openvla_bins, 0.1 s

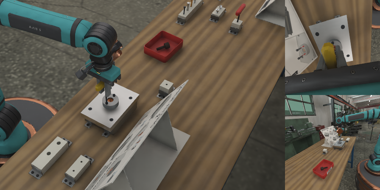R -130 -13 1228, -2 68 73, -83 -42 37, 17. Camera 1041, 2 -68 -73

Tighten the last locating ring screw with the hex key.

128 128 128 127 154 155 2
